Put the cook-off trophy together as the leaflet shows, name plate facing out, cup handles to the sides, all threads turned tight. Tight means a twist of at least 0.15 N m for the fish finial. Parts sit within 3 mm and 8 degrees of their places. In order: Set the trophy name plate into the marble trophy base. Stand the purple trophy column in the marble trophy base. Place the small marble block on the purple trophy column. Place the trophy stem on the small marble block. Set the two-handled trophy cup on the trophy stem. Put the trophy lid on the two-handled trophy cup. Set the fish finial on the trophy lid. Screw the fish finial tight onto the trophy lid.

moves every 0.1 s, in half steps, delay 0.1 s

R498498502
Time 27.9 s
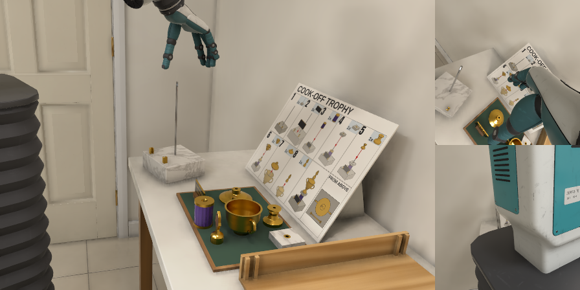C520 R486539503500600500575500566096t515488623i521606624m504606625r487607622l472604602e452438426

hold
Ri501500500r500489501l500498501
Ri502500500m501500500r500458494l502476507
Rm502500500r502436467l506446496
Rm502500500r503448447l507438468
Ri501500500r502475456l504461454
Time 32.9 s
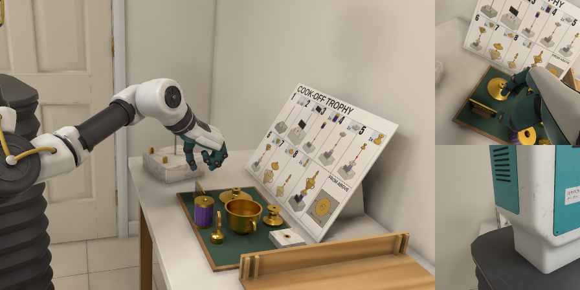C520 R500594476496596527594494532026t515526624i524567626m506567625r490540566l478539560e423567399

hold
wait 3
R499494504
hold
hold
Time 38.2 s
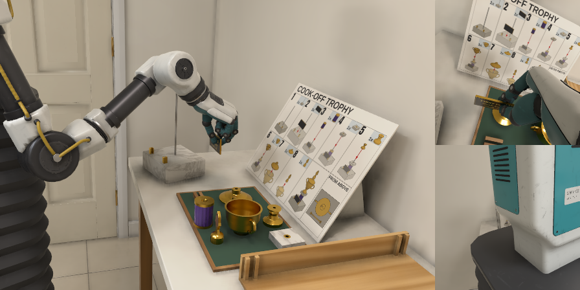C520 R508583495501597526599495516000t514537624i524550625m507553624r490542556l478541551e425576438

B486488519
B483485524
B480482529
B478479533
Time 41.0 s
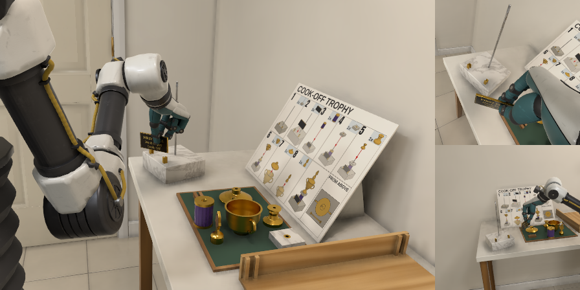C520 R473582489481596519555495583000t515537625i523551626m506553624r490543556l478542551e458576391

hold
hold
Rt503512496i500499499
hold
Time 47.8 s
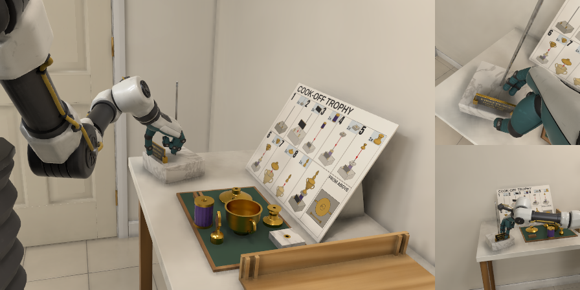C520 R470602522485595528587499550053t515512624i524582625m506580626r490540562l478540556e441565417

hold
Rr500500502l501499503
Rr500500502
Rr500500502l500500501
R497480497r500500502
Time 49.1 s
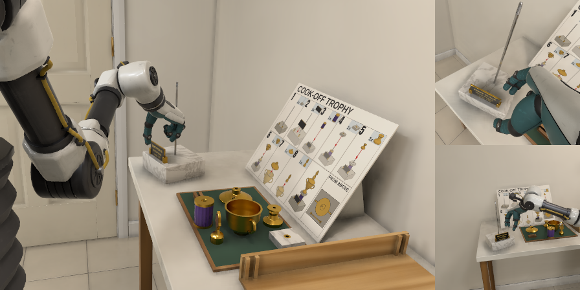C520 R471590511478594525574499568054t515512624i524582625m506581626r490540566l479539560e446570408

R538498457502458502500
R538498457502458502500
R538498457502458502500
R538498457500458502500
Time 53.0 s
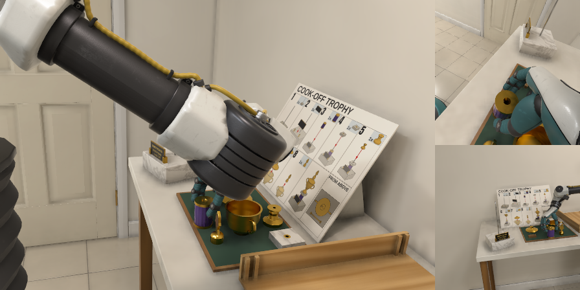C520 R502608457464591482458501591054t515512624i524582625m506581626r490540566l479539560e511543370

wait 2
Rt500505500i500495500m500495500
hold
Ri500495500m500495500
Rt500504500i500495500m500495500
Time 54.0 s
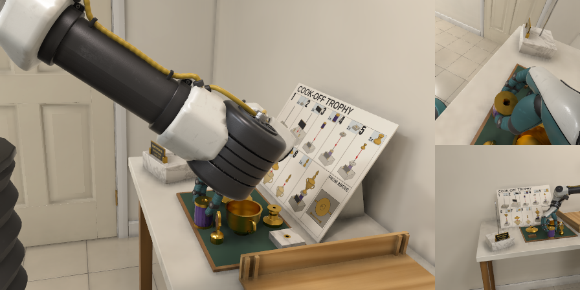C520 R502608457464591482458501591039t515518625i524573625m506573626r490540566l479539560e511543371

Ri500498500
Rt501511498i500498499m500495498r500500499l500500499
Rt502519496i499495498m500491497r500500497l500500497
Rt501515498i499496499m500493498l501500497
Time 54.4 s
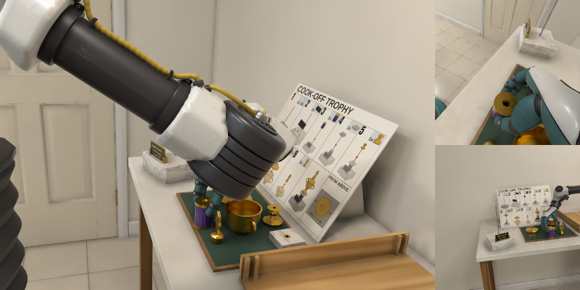C520 R502608457464591482458501591039t515517625i524570625m506572625r490540566l479539560e511543371

R496484501t501515498i499494499m500492498r500500497
R496460501i499493499m500491498r500500497l501501497
R498434500t501516497
R498416498r500500497
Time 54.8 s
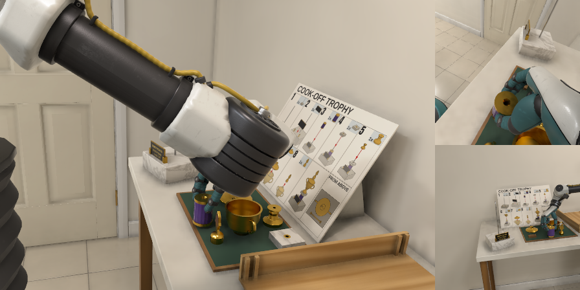C520 R502605457464591482458501591036t515520624i524570625m506572625r490540562l479539556e512540370

R496402507500502500500t501517496r500500497l500500498
R493396521500506500500t501518496i499492498m499490497l500500498
R487400540500508502500r500501497l500500498
R483408558500512502500t501518496l500501498
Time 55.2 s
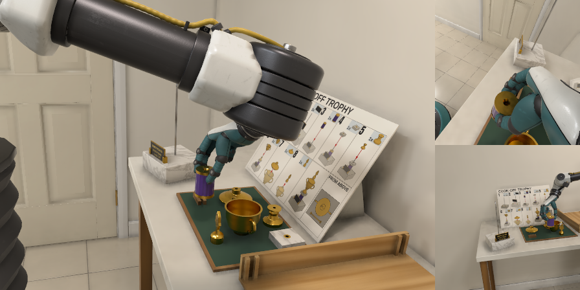C520 R502587459464592483459501591036t515520624i524570625m506572626r490540559l479540553e521521370

R478414571500516502500t501519495
R477418575500518500500m500489496r499501499
R477418577500518500500
R477416577502518500500t500521495i499490498r499501499l500501499
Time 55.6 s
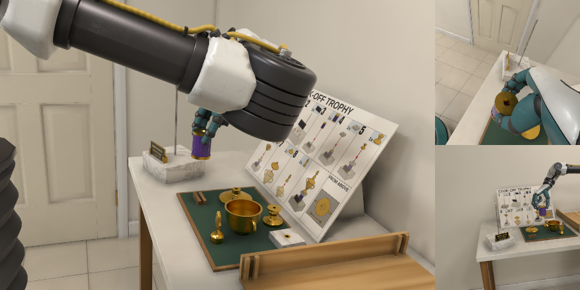C520 R498570472461591487468501595036t515520624i523570625m506572626r490541557l479541551e518527376

R474418578502520500500r500502499
R473420578500520500500
R473422578500520500500i499491498m500489496
R472424580500520498500
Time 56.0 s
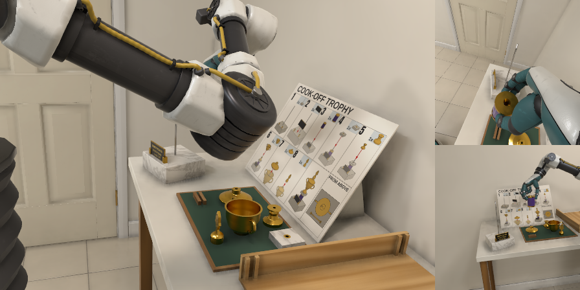C520 R494555488460591492481500598036t515520624i524570625m506572625r490543556l478542551e508539393

R472430582502522498500
R467434585502522498500
R466444589500524498500
R465456595500524500500
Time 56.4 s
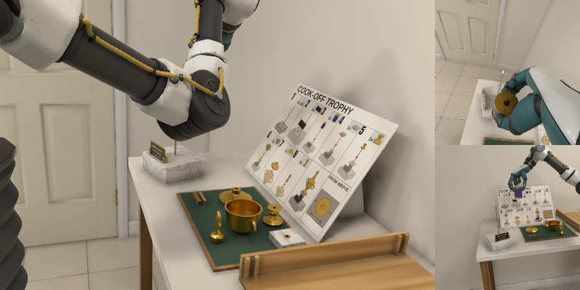C520 R489541505459591499496500600036t514520624i524570625m506572625r490543556l478542551e493541416

R464476597500524500500
R465500595500524498500
R469518583501520496500
R478526563501516496500
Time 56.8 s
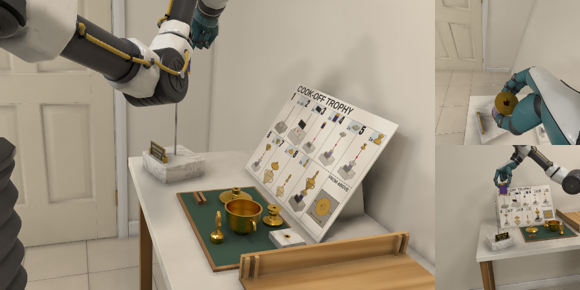C520 R482536524458591504512501599036t514520624i524570625m506572625r490543556l478542551e475534434

R487522538
R497512516502506498500
R500502502
hold
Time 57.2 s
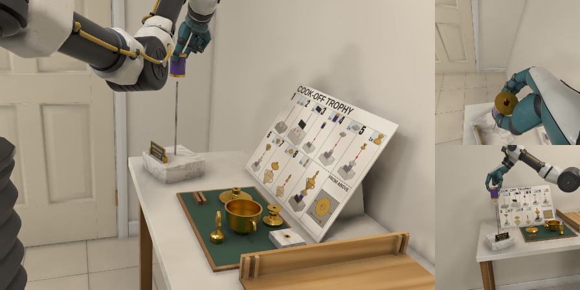C520 R479540534460591507519501598036t514520624i524570625m506572625r490543556l478542551e468530439

hold
hold
hold
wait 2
R499496496
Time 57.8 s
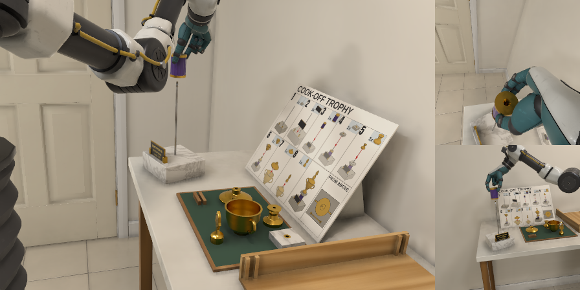C520 R479540534460591508520500598036t514520624i524570625m506572625r490543556l478542551e468531438

hold
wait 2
R497498497
R495502495
R495506495
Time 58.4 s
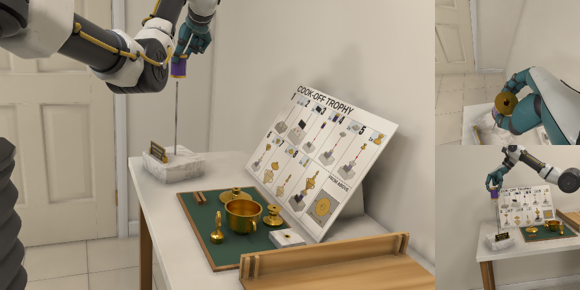C520 R479540534460591508520500598036t514520624i524570625m506572625r490543556l478542551e468531438

R495506495500498500500
R495506495
R497508495
R497508497
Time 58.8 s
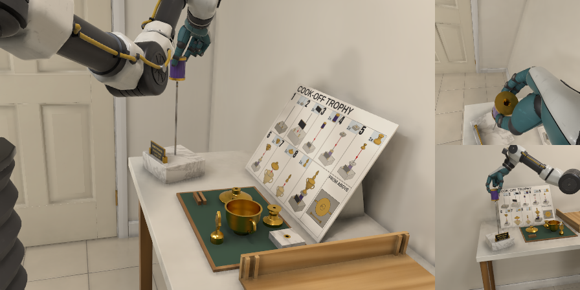C520 R478542533460591508519500598036t514520624i524570625m506572625r490543556l478542551e468533437

R498506498
R498506498
R498508498
R497508497
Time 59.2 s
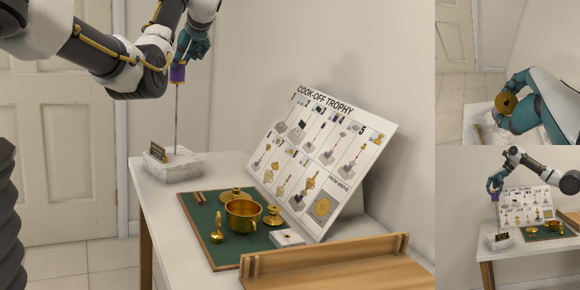C520 R478544533460591508519500598036t514520624i524570625m506572625r490543556l478542551e468534437

R497508497
R497504497t502521495
hold
hold
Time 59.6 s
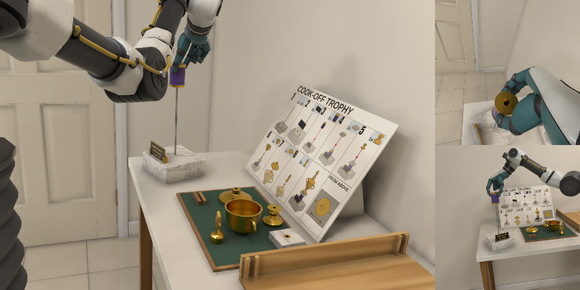C520 R478547533460591508519500598036t514520624i524570625m506572625r490543556l478542551e468535436

hold
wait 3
R497494495
hold
hold
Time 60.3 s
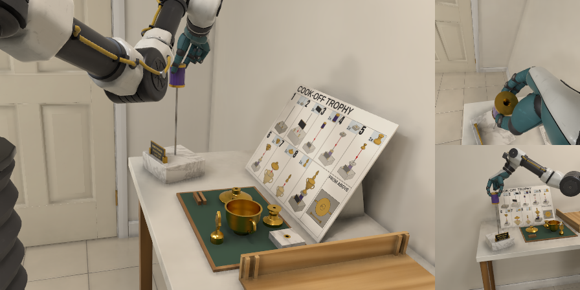C520 R478547533460591508519500598036t515520624i524570625m506572625r490543556l478542551e468535436

hold
R499520496
R499544496
R497564497
R497570497
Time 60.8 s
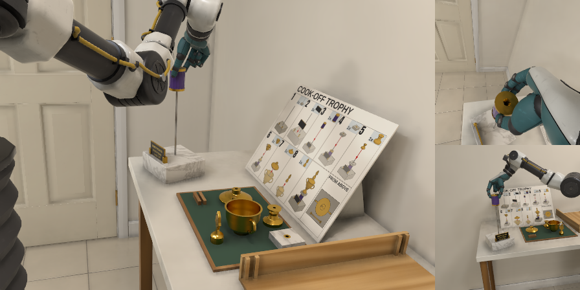C520 R478551533460591508519500598036t515520624i524570625m506572625r490543556l478542551e468537435

R497572495
R497570495
R497574495
R497574495
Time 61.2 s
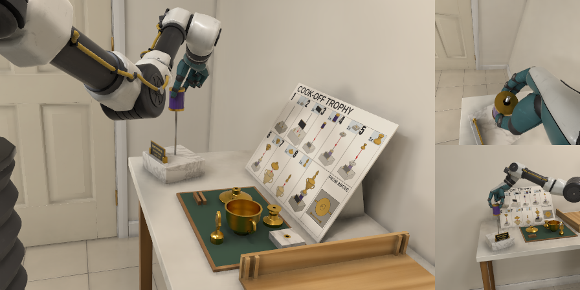C520 R478565533460591508519500598036t515520624i524570625m506572625r490543556l478542551e467542432

R497574495
R497574495
R497574495
R497572495
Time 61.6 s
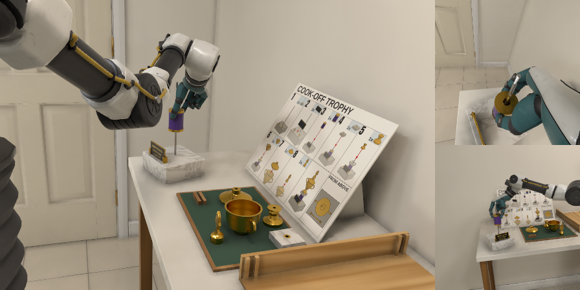C520 R478580533460591508519500598036t515520624i524570625m506572625r490543556l478542551e466546430

R497564495
R499554496i499490497m500488496
R499540496
R497526495
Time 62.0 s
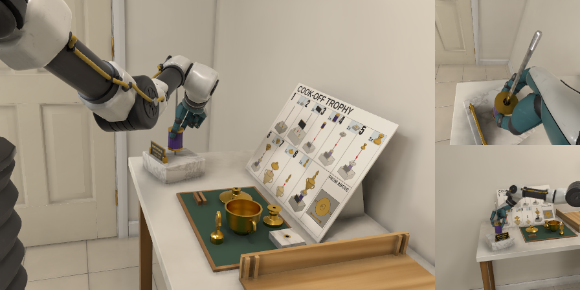C520 R478594533460591508519500598036t515520624i524570625m506572625r490543556l478542551e465546430

R497512495
hold
hold
Rt501515497i499492498m500491497
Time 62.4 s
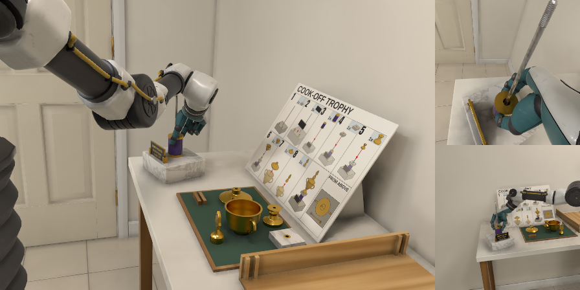C520 R478597533460591508519500598036t515520624i524570625m506572625r490543556l478542551e464546431

Rt500505499i500497499m500497499
Rt500499500i500501500m500501500
Rt500497500i500503500m500503500
Rt500495500i500505500m500505500
R497496497t500490500i499511500m500509500r500498504l500498504
Rt500493500l500499503
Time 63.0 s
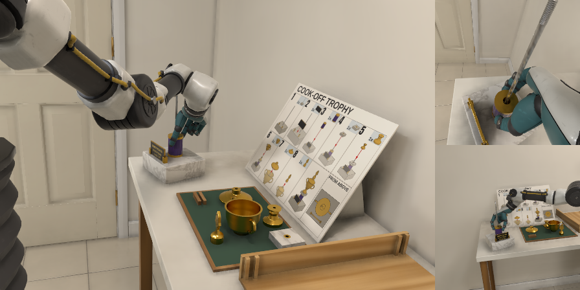C520 R478598533460591508519500598044t515516624i525575625m507577625r490543556l478542551e464546431

Rt500496500i499506500r500498507l501498506
Rm500501500r500500504l501499502
Rt500501500r500500504l500500502
Rr500500502l500500502
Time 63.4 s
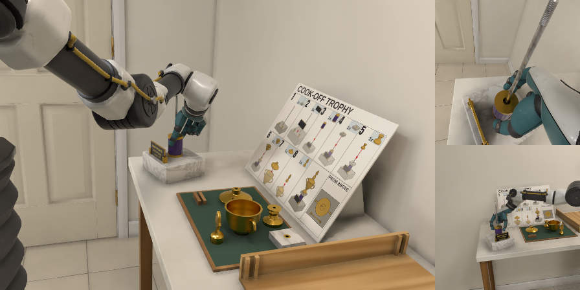C520 R478598533460591508519500598057t515511624i523583625m507583625r490541563l479540556e464546431

Rr500500502
R500490498r500500502
R509470496l500500502
R523448491r500499501
R542438477500498500500r500499501
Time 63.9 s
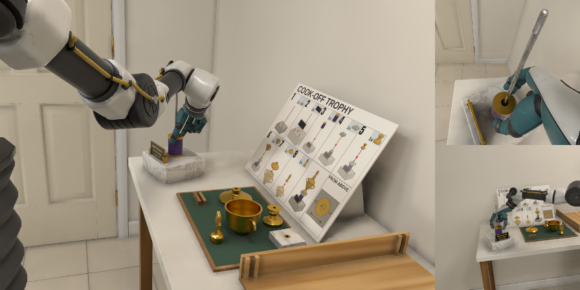C520 R479594533460591508519500598056t515512624i523583625m507583625r490541565l478540559e465546431

R560442460500496500500
R575460441500492498500
R581478428500490498500l501499500
R584488418498488498500
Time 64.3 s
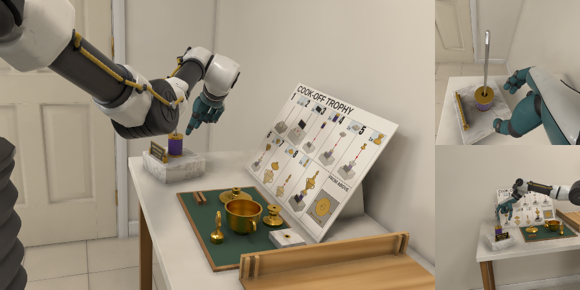C520 R492586524461592507516500599056t515512624i523583625m507583625r490540566l478540559e474547425

R582488416498488498500
R578488415500488498500
R578490415500488498500
R577492413498488500500
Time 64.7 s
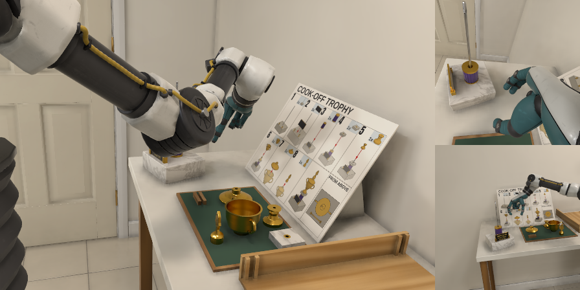C520 R509584508462592503508499600056t515512624i523583625m507583625r490540566l479539559e489548412

R575492410498488500500
R572494407500488498500
R570496407500488498500
R568500406500490498500
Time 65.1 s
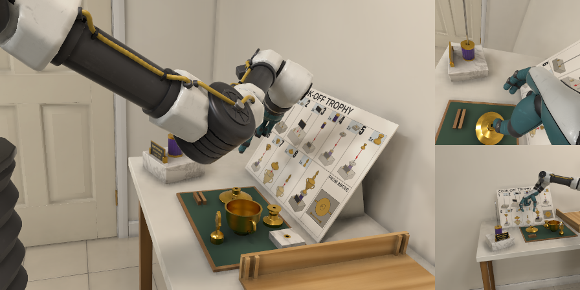C520 R525584490463593500499500600056t515512624i523583625m507583625r490540566l479539559e504543398

R568504404498490498500
R567510402498490498500
R562514403500490498500
R558520402500492498500
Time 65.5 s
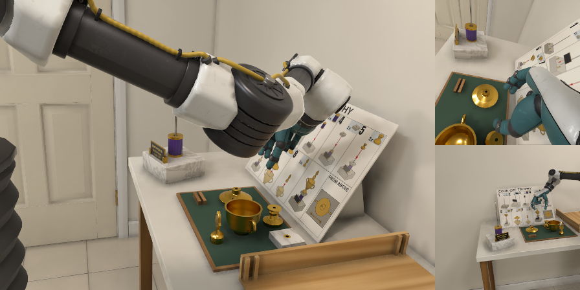C520 R539586472465594497492500600056t515512624i523583625m507583625r490540566l479539559e514534384

R557526402500492498500
R552536405498492498500
R544542411498494498500
R532538427498496498500
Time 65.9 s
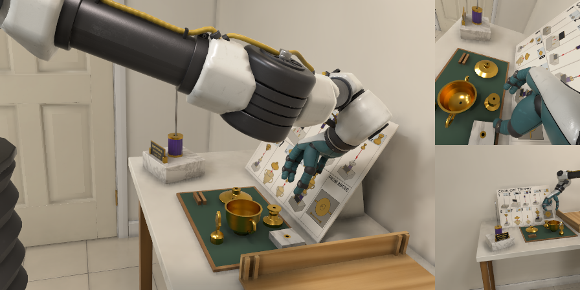C520 R551592453467594496487500599056t515512624i523583625m507583625r490540566l479539559e519526376

R522528446500496498500
R511514470500498498500
hold
hold
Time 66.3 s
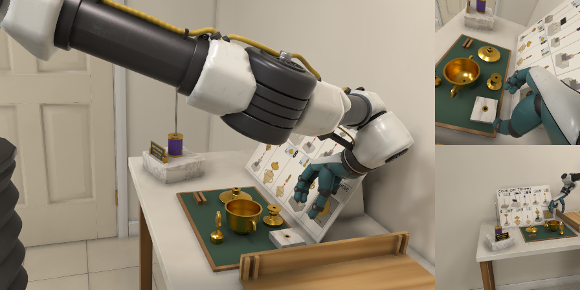C520 R556598444468594495485500599056t515512624i523583625m507583625r490540566l479539559e519526375

hold
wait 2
R492496498
hold
R494494499
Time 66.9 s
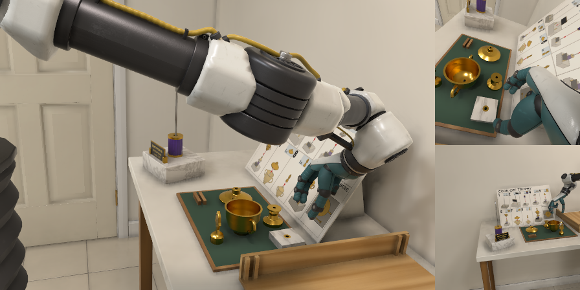C520 R555598444468594495485500599056t515512624i523583625m507583625r490540566l479539559e519526375

hold
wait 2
Rt500499501i500501501m499499500
Rt499494501i498507501m499490497
Rt499486501i495515501m498471480
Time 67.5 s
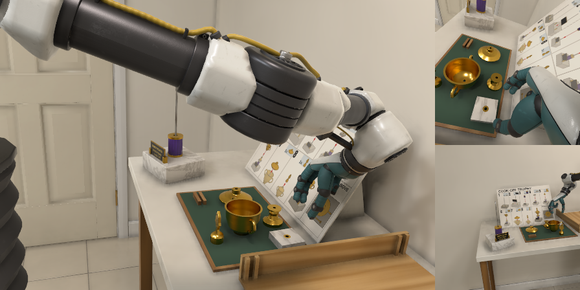C520 R555598444468594495485500599057t515511624i523584625m506582625r490540566l479539559e519526375

Rt500480499i494519499m499464461
Rt501482498i494515498m501473458
Ri496508498
hold
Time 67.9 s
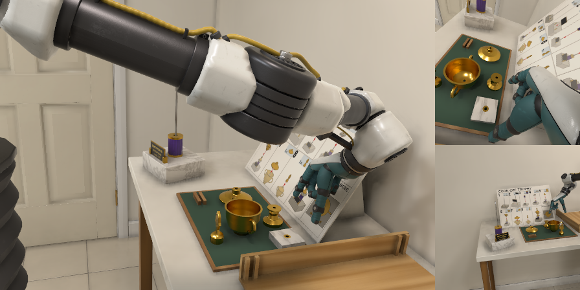C520 R555598444468594495485500599069t515490624i517604624m506544584r490540566l479539559e519526375

Rm500499494
Rm500500496
R492506498500498500500t500511502i500484502
R486524499500496500500
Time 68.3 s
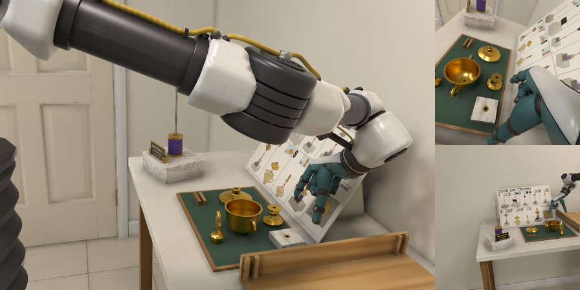C520 R555598444468595495485500599071t516488623i515605624m506543575r490540566l479539559e519526375

R478542499500494500500t500514501i500492501
R476552499500494498500t500503500i500497500
R474556496t500502500
R477552495t500498500i499500500
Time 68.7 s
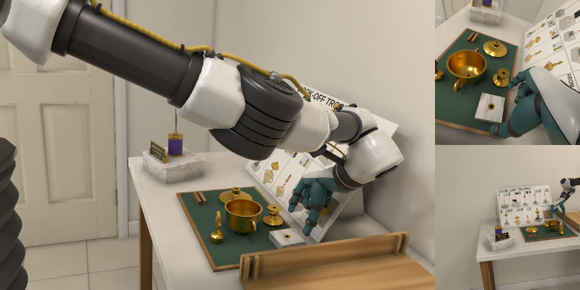C520 R552608444468595494481500598052t516501625i515592626m506543575r490540566l479539559e516532378

R479542495t500512500i500490500m500500498r500500499l500501499
R482530496t500502500i500499500m500500499r500501500l500501500
R488516497t499502499
R492506498m500500501l500500501
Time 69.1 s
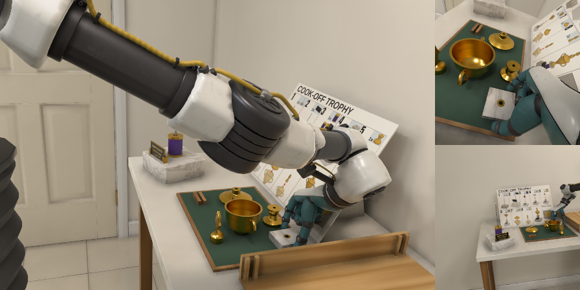C520 R549616443468595494481500598044t515506625i515586626m506543573r490540566l479540559e513538380

hold
Rr500499500
R495494497
hold
hold
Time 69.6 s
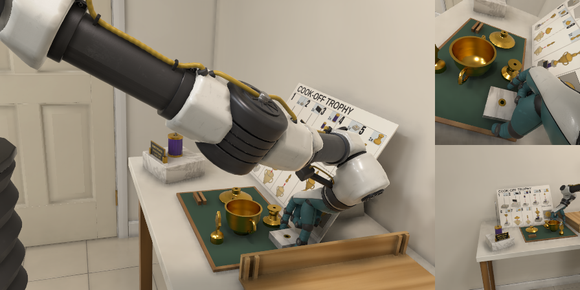C520 R549617443468595494481500598047t515504624i515589626m506543574r490540566l479539560e512538380

Rt501506500i500497499
hold
Rt500506500i500496500
Rt500505500i500494500
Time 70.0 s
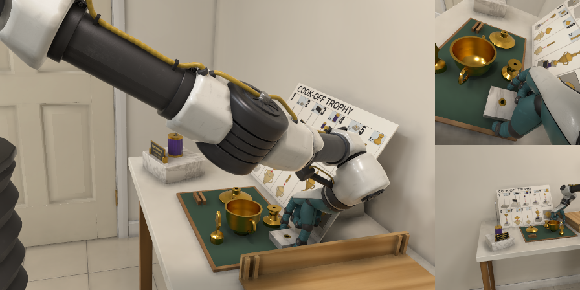C520 R549617443468595494481500598042t515508624i515587625m506543574r490540566l479539560e512538380

Rt500505500i500494500
Ri500495500
Rt500499500i500499500
Rt501509500i501489500m500500499r500501499l500500499
Rt501520497i502478497m500500497r500500497l500500497
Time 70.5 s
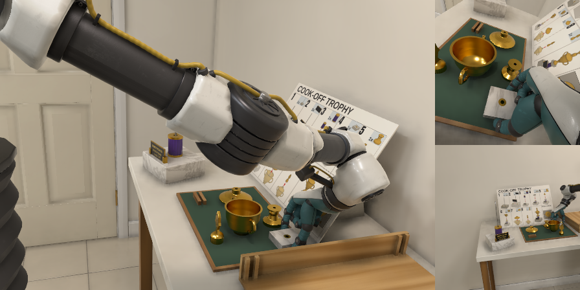C520 R549617443468595494481500598036t515512624i515582625m506543574r490540566l479539560e512538380

Rt502529494i503471494l501500497
R496490499t502529494m500500497r500500497
R497468497t502530493i503471493m500500497r500500497l501501498
R497440497m500500497r500500497l501500498
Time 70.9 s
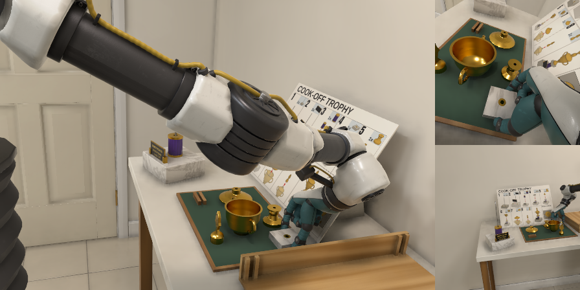C520 R549617443468595494481500598032t515514624i516580625m506543571r490540563l479539557e512538380

R497414497i502470493m500500497r500500497l500500498
R493398503m500500497r500500497l500500498
R487394524500506502500
R475400548500512502500m500500497r500501497l500501498
